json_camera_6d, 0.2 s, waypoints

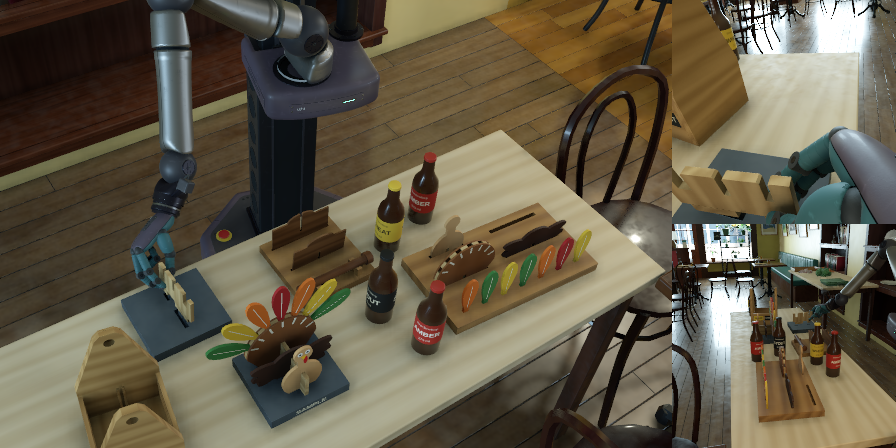R -346 115 1700, 32 94 13, -84 35 -42, 3, tips 14 38 124, 23 55 125, 6 56 125, -10 43 56, -22 42 51. Base. Camera 1401, 5 -68 -73
{"arm": {"position": [-0.346, 0.115, 1.700], "rotation": [0.440, -0.024, -0.898, -0.837, 0.351, -0.419], "gripper": 0.003, "thumb": [0.014, 0.038, 0.124], "index": [0.023, 0.055, 0.125], "middle": [0.006, 0.056, 0.125], "ring": [-0.010, 0.043, 0.056], "little": [-0.022, 0.042, 0.051]}, "base": [0.000, 0.000, 0.000]}

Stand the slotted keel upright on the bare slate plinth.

{"arm": {"position": [-0.347, 0.117, 1.703], "rotation": [0.402, -0.020, -0.915, -0.856, 0.348, -0.384], "gripper": 0.000, "thumb": [0.013, 0.057, 0.117], "index": [0.022, 0.047, 0.122], "middle": [0.005, 0.048, 0.121], "ring": [-0.010, 0.043, 0.055], "little": [-0.021, 0.041, 0.051]}, "base": [0.000, 0.000, 0.000]}
